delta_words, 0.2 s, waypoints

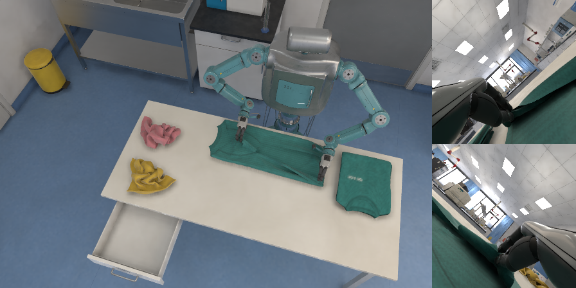R 86 1811 1132, -22 67 -71, -21 -74 -64, 0, tips 15 37 125, 22 50 125, 2 47 124. L 521 1819 874, -21 71 -67, 21 70 68, 0, tips 15 -37 125, 22 -51 126, 7 -50 125. Base. Camera 2678, -3 85 52, 100 3 0

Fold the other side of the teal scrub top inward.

R up 3 away 1 tipaway 3 tipright 1 open 49t500475499i500531499m502533501 L up 3 away 1 tipaway 3 tipright 1 open 49t500525499i499471499m497474500 B501500500
